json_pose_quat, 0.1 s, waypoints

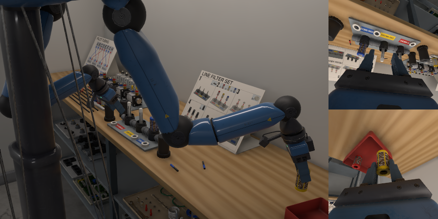R 451 -597 153, 22 -26 -94, 77 64 0, 35. L 354 219 167, 57 0 -82, 0 100 0, 50. Base. Camera -496 -973 711, 65 68 -35, 72 -69 0
{"right": {"position": [0.451, -0.597, 0.153], "rotation": [0.155, 0.416, 0.893, -0.072], "gripper": 0.035}, "left": {"position": [0.354, 0.219, 0.167], "rotation": [0.301, 0.001, 0.954, 0.000], "gripper": 0.050}, "base": [0.000, 0.000, 0.000]}

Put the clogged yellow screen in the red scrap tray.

{"right": {"position": [0.449, -0.621, 0.152], "rotation": [0.157, 0.439, 0.882, -0.077], "gripper": 0.026}, "base": [0.000, 0.001, 0.000]}
